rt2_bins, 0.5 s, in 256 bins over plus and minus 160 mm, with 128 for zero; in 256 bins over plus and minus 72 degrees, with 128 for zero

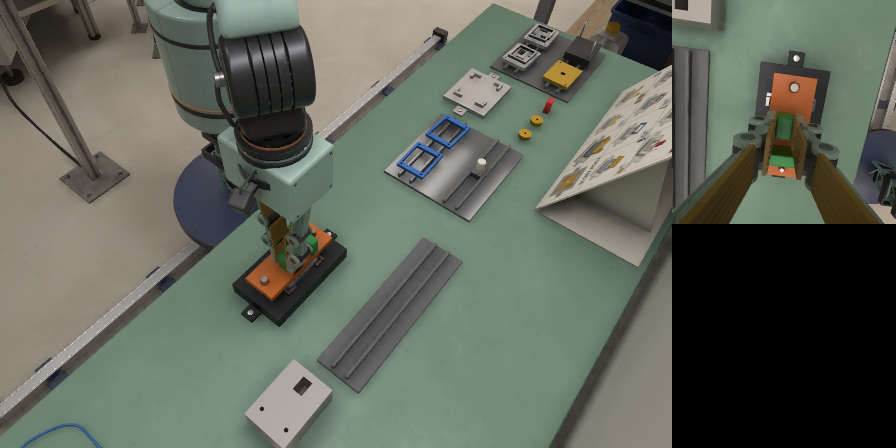R 633 -418 985, 0 0 -100, -100 -1 0, 19. Camera 971 -724 1676, -37 46 -81, 77 63 1

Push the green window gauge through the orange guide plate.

0 128 128 129 128 128 128 205
